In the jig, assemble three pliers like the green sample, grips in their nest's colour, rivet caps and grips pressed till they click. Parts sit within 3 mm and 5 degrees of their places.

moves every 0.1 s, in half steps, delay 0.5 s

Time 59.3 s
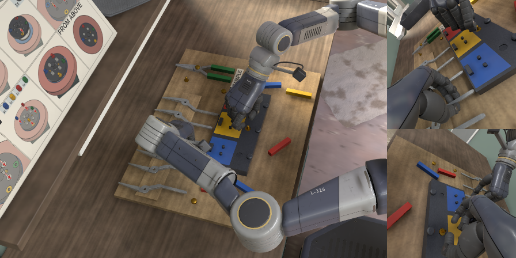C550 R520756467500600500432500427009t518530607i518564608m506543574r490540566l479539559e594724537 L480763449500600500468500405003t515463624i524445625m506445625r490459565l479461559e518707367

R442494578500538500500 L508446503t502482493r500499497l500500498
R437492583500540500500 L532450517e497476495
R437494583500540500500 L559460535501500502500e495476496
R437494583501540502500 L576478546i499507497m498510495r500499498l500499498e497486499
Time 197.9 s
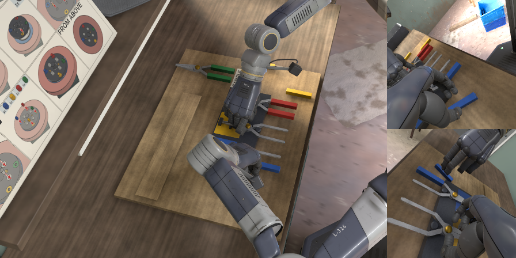C550 R521759467501600501453501412012t518527606i517566608m507543574r490540566l479540559e587691542 L517757423500600500436500423023t515472625i523434625m507434626r490460566l479461559e530709337

Rt500504500i501495500
Rt500503500i501495500
Ri500495500
Rt500502500i500495500
Rt500503500i500495500
Rt500501500i500499499
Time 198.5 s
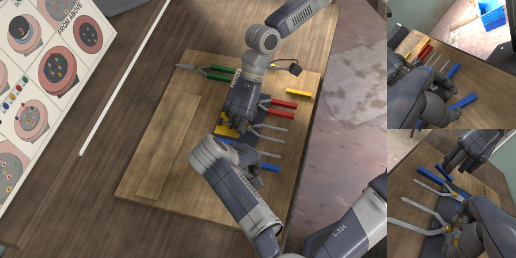C550 R521759467501600501453501412008t518530606i518563608m507543574r490540566l479540559e587691542 L517757423500600500436500423023t515472625i523434625m507434626r490460566l479461559e530709337

Rt501506496i502493495m500500499r500500499l500500499
Rt501513492i503487491m500500497r500500497l500500497
Rt502518489i504482487
Rm500500497r500500497
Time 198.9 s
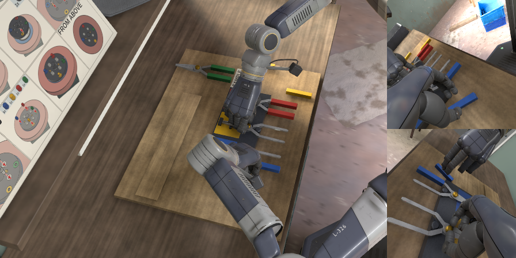C550 R521759467501600501453501412003t518533606i519558608m507543574r490540566l479540559e587691542 L517757423500600500436500423023t515472625i523434625m507434626r490460566l479461559e530709337

R504502503t502512494i503486492m500500497r500500497l501501498
R503506501m500500497l501501498
R503512501i503486492m500500497r500500497l501501498e497504499
R504522503t500500503i500500502m499500505r500500505l500499505e496508497
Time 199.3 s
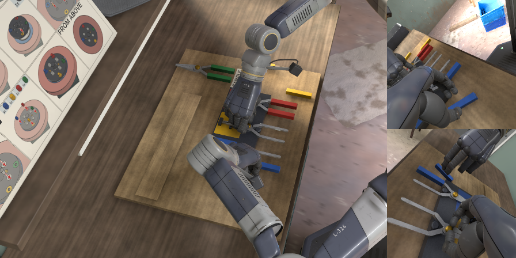C550 R521759467501600501453501412001t518534606i519557608m507543573r490540565l479540558e587691542 L517757423500600500436500423023t515472625i523434625m507434626r490460566l479461559e530709337

R505528504t500501503e496514497
R506536508i499502502e500518500
R506544508i499502502
R504548507t500499504i499502502
